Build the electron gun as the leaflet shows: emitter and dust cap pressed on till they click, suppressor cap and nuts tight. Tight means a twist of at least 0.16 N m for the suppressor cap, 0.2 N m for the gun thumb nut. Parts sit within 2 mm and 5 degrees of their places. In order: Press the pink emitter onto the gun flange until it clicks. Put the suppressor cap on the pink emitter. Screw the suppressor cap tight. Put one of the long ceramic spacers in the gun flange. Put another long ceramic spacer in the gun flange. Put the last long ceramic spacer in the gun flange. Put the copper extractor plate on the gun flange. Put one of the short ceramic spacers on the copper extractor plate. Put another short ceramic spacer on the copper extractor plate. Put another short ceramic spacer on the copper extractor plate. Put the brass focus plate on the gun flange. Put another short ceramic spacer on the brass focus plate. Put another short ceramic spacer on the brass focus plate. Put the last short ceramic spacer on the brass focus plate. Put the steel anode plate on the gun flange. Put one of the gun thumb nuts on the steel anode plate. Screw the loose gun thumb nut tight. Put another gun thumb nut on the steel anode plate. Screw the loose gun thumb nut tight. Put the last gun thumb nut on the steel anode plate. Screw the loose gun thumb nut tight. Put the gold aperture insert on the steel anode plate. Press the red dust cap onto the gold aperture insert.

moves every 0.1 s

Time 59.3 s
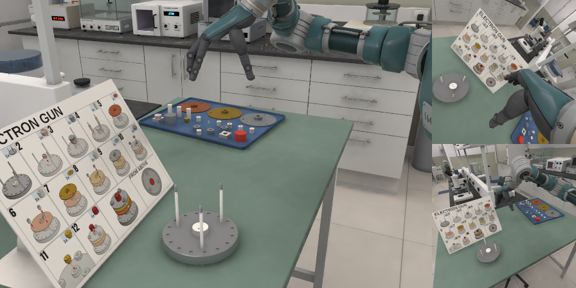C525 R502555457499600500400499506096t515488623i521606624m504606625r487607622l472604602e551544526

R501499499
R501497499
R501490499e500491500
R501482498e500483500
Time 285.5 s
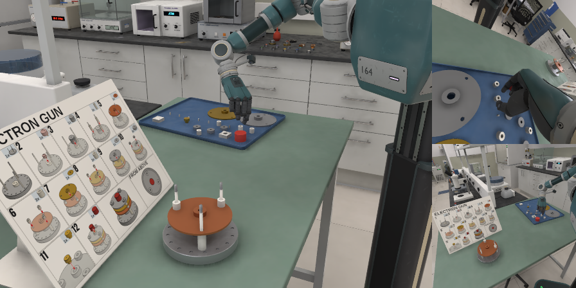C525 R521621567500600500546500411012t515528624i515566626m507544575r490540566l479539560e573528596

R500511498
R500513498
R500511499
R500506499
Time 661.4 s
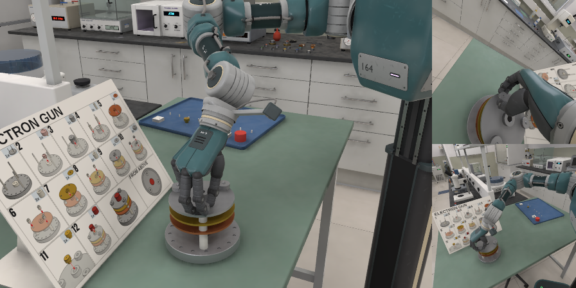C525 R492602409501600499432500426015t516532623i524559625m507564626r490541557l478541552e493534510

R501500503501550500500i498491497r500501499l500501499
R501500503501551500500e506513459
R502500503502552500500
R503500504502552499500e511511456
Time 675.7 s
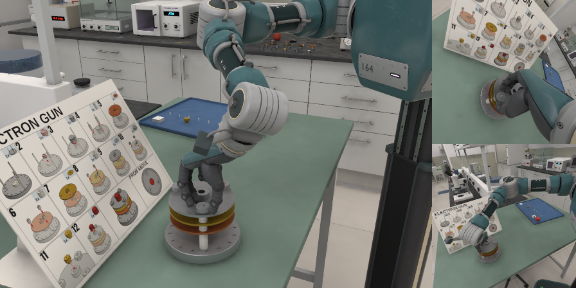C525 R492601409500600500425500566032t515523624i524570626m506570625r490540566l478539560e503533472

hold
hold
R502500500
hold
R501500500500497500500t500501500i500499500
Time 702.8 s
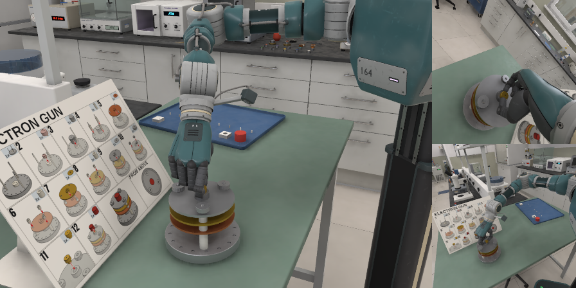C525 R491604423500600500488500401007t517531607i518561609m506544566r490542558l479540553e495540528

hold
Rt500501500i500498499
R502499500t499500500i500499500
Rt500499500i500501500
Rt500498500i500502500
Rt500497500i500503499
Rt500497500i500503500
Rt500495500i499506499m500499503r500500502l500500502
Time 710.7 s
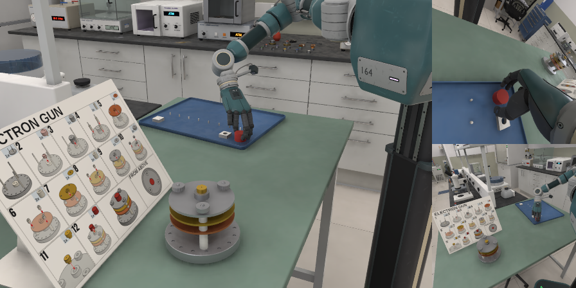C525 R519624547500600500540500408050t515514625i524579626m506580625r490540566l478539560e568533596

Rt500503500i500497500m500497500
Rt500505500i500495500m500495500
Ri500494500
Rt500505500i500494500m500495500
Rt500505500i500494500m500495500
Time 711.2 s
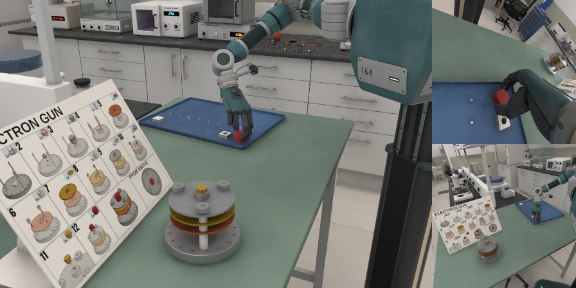C525 R519624547500600500540500408040t515519625i524573626m506574625r490540566l478539560e568533596

Ri500494500m500495500
Rt500505500i500493500m500495500
Rt500505500i500493500m500495500
Rt500501500i500498500m501500500
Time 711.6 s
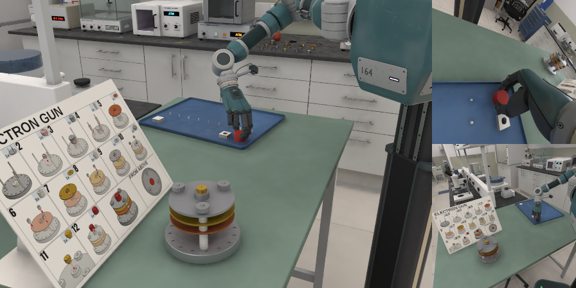C525 R519624547500600500540500408031t515522625i524567626m506569626r490540566l478539560e568533596

Rt501509498i499495498m500497499r500500499l501500499
Rt501518495i499492497m500494497r500500497l501500497
Rt502524493i498489496m499490496
Rt502522494r500500497l501500497
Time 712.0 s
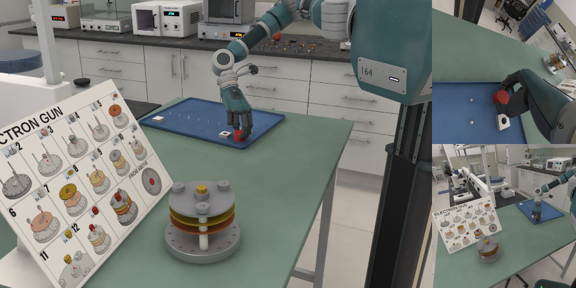C525 R519624547500600500540500408029t515524624i524566626m506569625r491540564l479539558e568533596

Rt502522494i498487497m500489497r500500497l501500497
hold
Rr500500497l500500498
Ri498488496r499500497l500500498
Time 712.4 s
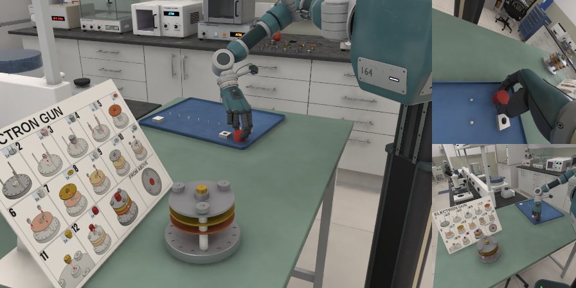C525 R519624547500600500540500408029t515524624i524566626m507569625r491540561l480539555e568533596

R500498499
R500491499r500501498l500501498
R501481499
R501468499
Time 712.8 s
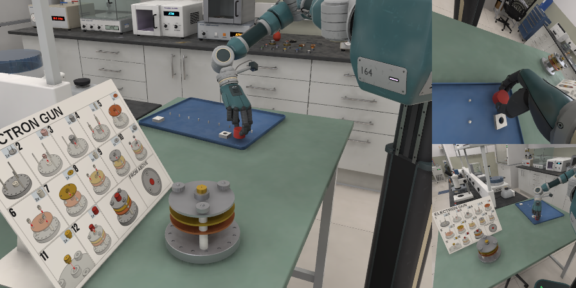C525 R519620547500600500540500408029t515524624i524566626m507569625r491540558l479540553e570532596

R501458498t503522494m499490496r499501499l500501499
R500452495
R498450489
R495456476r500501499l500501499
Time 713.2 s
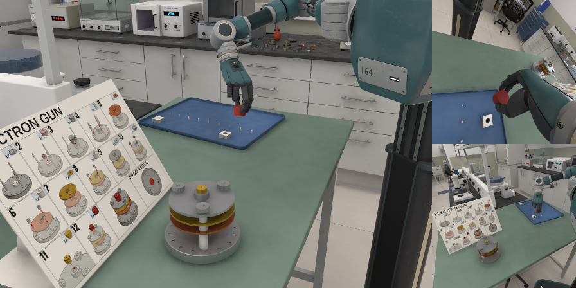C525 R519600545499600500540500408028t515524624i524566626m506568625r490541557l479541552e577530597

R493465463500501500500
R490476454500504500500
R489486449500506499500r500501499
R489494447499506499500
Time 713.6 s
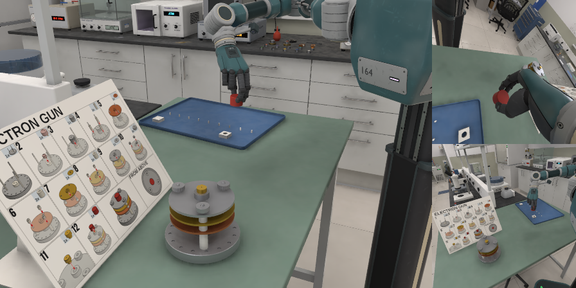C525 R515589526500600501535501406028t515524624i524566626m506568625r490542556l478542551e567531596

R489499446499505500500
R490500446499504501500
R490500446499504500500
R490500446499505500500
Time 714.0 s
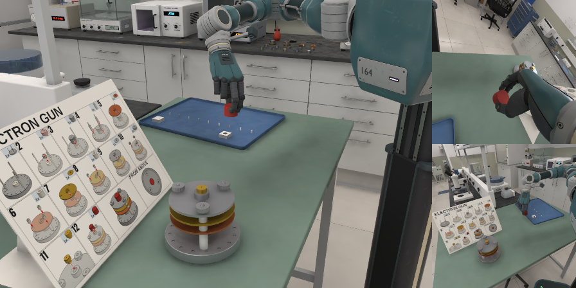C525 R509589503500600500529500404028t516524624i524566626m506568625r490542556l478542551e546533591

R489500446500505501500
R490500447500504501500
R490500447499504500500
R490500447499504500500
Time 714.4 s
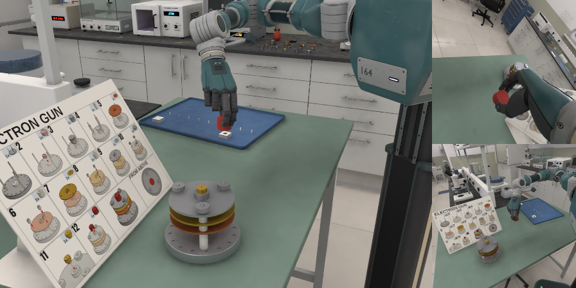C525 R504589480501600501522501402028t516524624i524566626m506568625r490542556l478542551e525538578

R490499447499505501500
R490499447499505501500e463485461
R490500447500504501500e465479458
R489499447500504501500e470488455
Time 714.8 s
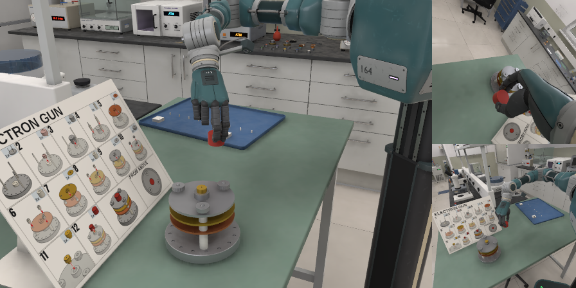C525 R499588457500600501516501401028t516524624i524566626m506568625r490542556l478542551e508534560

R490501448499504500500
R489500448499505501500
R490500449500505501500
R491502453500504501500
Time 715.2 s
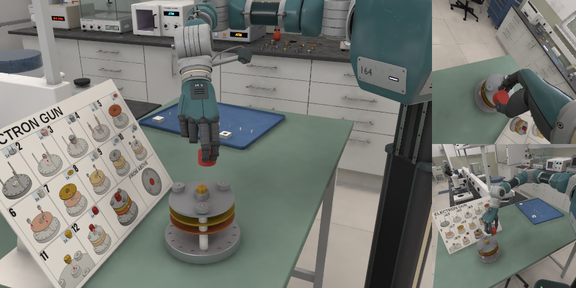C525 R494589434500600501509501400028t516524624i524566626m506568625r490542556l478542551e498534539

R493505461499503501500e490501464
R496508476499502501500e495502478
R498510491e498504490
R500508498
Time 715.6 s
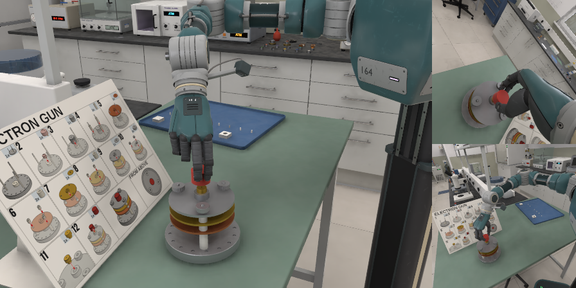C525 R491592423500600500506500400028t516524624i524566626m506568625r490542556l478542551e495534528

Rt501522494
hold
hold
hold
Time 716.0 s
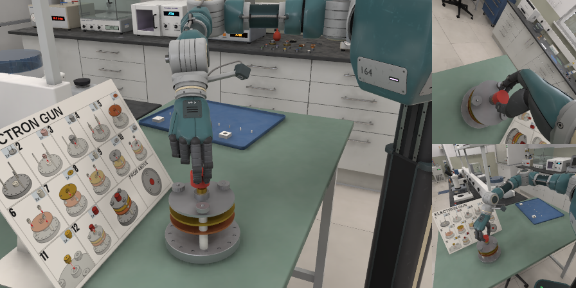C525 R491593423500600500506500400028t515524624i524566625m506568625r490542556l478542551e495535528

hold
R502500501
hold
R502499500
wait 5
R502501499
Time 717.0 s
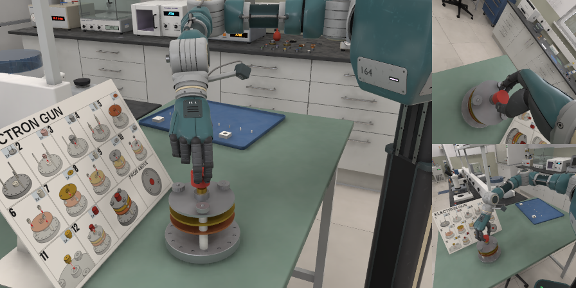C525 R492593423500600500506500400028t515524624i524566625m506568625r490542556l478542551e495535528

R504502498
R504503498
R503504499
R502504500
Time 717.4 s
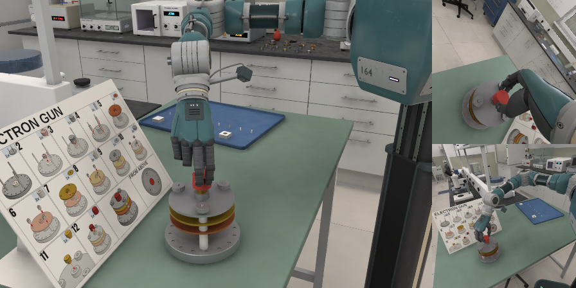C525 R492594422499600500506500400028t515524624i524566625m506568625r490542556l478542551e495535528

R502504500
R501505499
R501505499
R502504500
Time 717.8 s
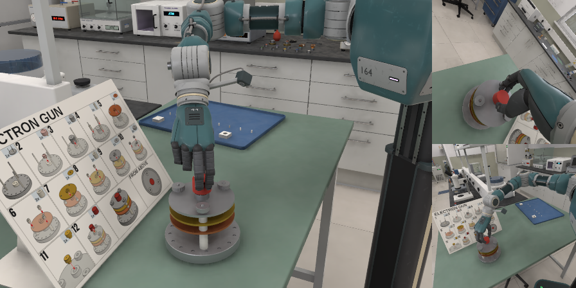C525 R492596422500600500506500400028t515524624i524566625m506568625r490542556l478542551e495536527

R502504500
R502505500
R501505499
R501505499
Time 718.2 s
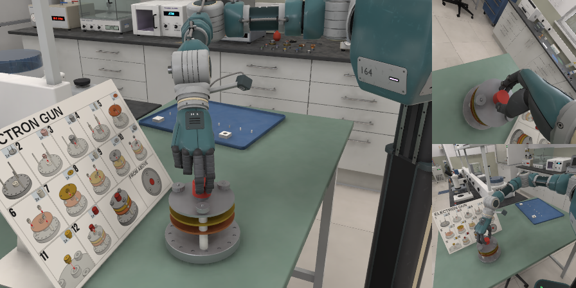C525 R492599423499600500506500400028t515524624i524566625m506568625r490542556l478542551e495538527

R502505500
R502503500
hold
R502500500
hold
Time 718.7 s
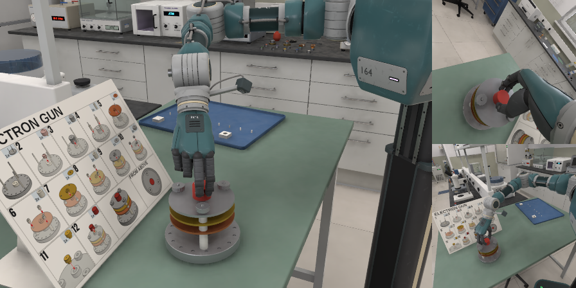C525 R492600423499600500506500400028t514524624i524566625m506568625r490542556l478542551e495538527

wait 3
Rt504522494i499489497
hold
R502501499
R502502499
R502503500
R502504500
hold
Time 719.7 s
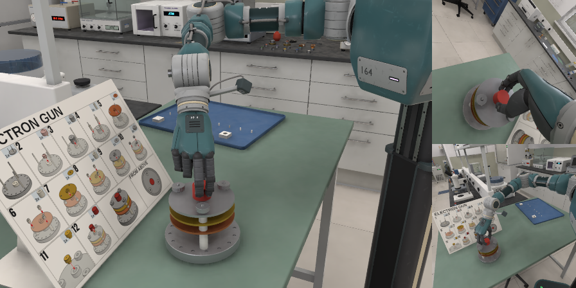C525 R492600423499600500506500400028t515524624i524566625m506568625r490542556l478542551e495538527

R502505500
R502506500
R502507500
hold
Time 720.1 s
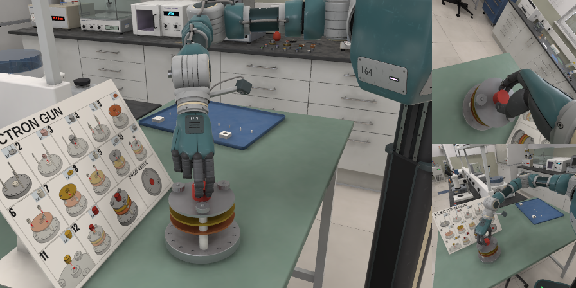C525 R492600422499600499506499400028t515524624i524565625m506568625r490542556l478542551e495539527

R501500499500500500500
R502500500
hold
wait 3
R503501500501500500500
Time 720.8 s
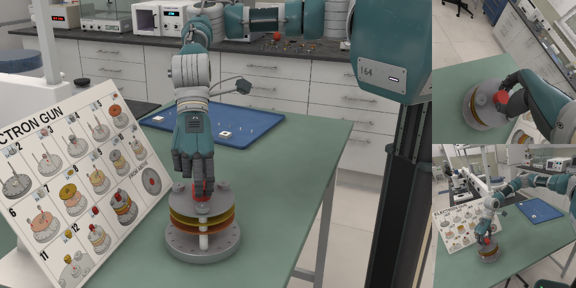C525 R492600422499600499506499400028t515524624i524566625m506568625r490542556l478542551e495539527

R503500500
R503499500
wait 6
R503498500
hold
hold
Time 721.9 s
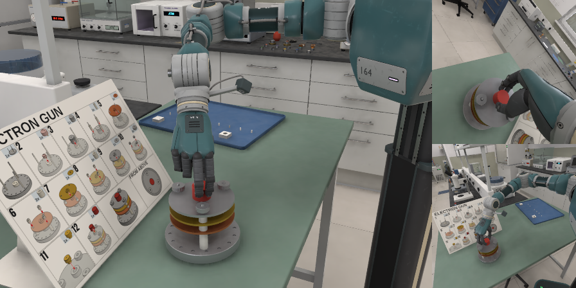C525 R492600422499600500506500400029t515523624i524566626m506569625r490542556l478542551e495538527

hold
hold
Rt505522494i498488497
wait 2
R503499499t502511497i499494498m500495498
Rt499500500i500500499m500499500
R503500500t500499500i500501500m500501500
Rt500499500i500502500m500502500
Rt501498500i500502500m500502500
Rt501497500i500503500m500502500
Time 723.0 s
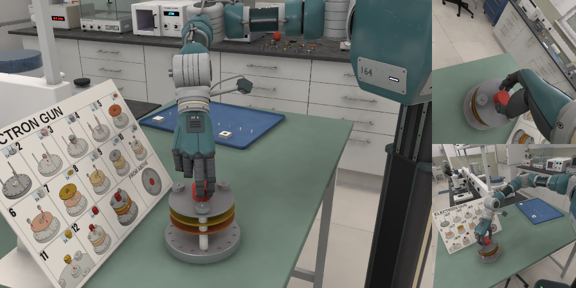C525 R492600423499600500506500400034t515521624i524568625m506572625r490542556l478542551e495538527

R501499499t500493500i500510500m500509500r500500503l500499503
Rt500493500i500511500m500509500r500499504
R501491499m500506500r500498507l501498506
R501479499
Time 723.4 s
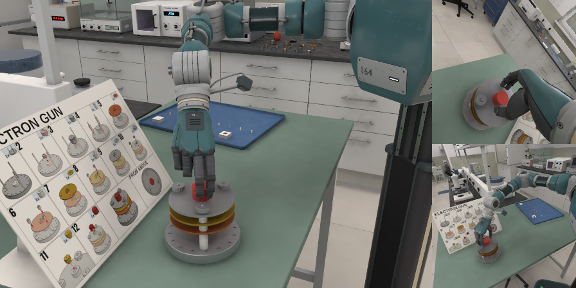C525 R492597423499600500506500400050t515515624i524579626m506580625r490541561l479540555e495538527

R501467500i499500500r500500504l500500503
R502460500r500500502l500500502
R502458499r500500502l500500502e501479502
R501458499
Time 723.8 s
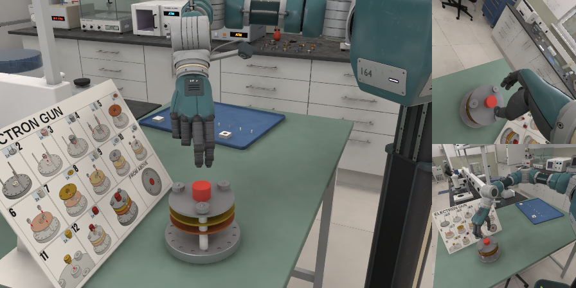C525 R492581423499600500506500400051t515514624i523579626m506580625r490541565l478539558e495531528

R501465499r500500502
R501476499l500500501
R502487500
hold
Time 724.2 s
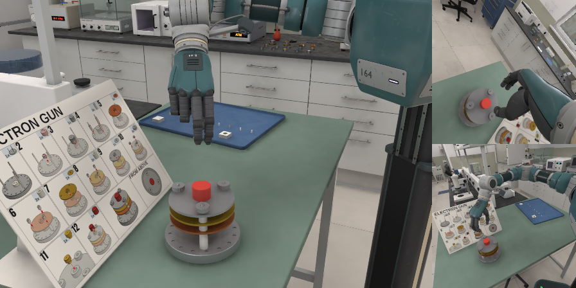C525 R492571423499600500506500400051t515514624i523579626m506580625r490541566l478539560e495526528

hold
R501500499
hold
hold
hold
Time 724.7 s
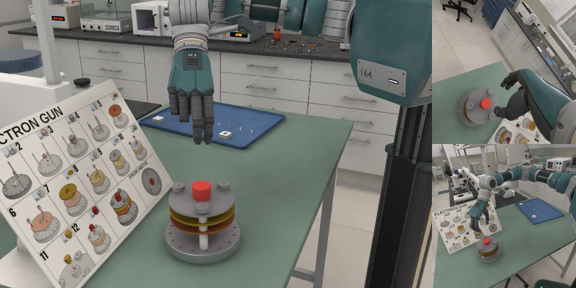C525 R492571423499600500506500400051t515514624i523579626m506580625r490541566l478539560e495526528

hold
hold
hold
hold
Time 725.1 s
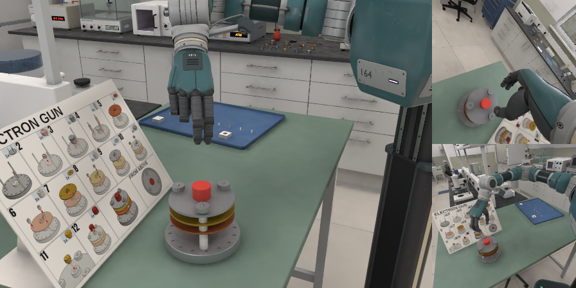C525 R492571423499600500506500400051t515514624i523579626m506580625r490541566l478539560e495526528

hold
hold
hold
hold
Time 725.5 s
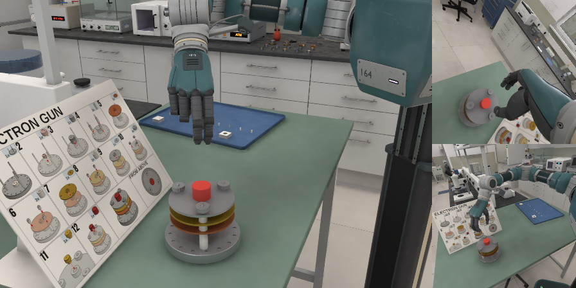C525 R492571423499600500506500400051t515514624i523579626m506580625r490541566l478539560e495526528

done
